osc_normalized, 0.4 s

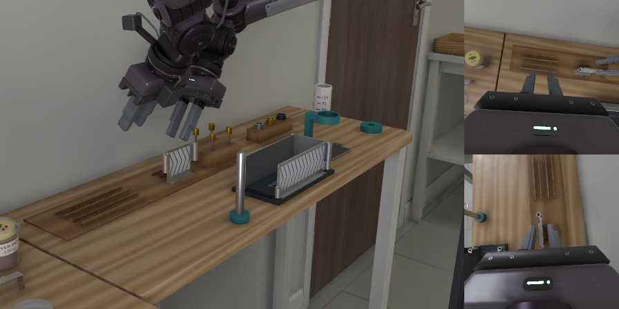R 505 122 103, 0 58 -81, 100 0 0, 24. L 444 307 184, 57 3 -82, 5 -100 0, 24. Base. Camera -309 1037 503, 56 -75 -34, -80 -60 2

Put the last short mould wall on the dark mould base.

[-0.004, 0.017, -0.067, 0.000, 0.000, 0.000, 0.56, 0.000, 0.000, 0.000, 0.000, 0.000, 0.000, 0.56, 0.000, 0.000, 0.000]
